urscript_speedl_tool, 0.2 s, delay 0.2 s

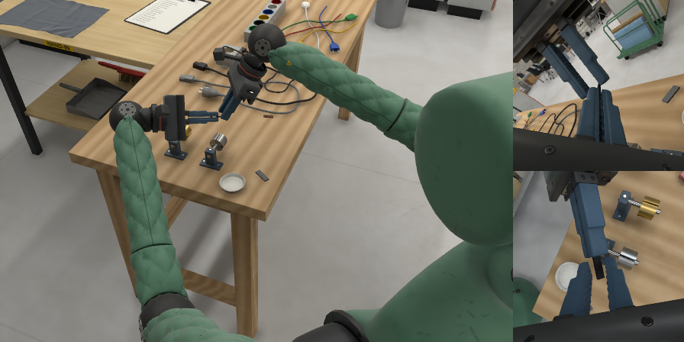R -81 774 1004, -50 86 -11, -22 0 97, 17. L -111 784 997, 96 14 22, 1 81 -59, 2. Camera 951, 0 70 71, 100 0 0

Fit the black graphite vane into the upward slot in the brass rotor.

speedl(in_tool([-0.005, 0.002, -0.007, -0.01, 0.27, 0.00]), a=5) # right
rq_move(215) # right
speedl(in_tool([-0.001, -0.003, 0.002, 0.01, -0.02, -1.90]), a=5) # left
rq_move(255) # left
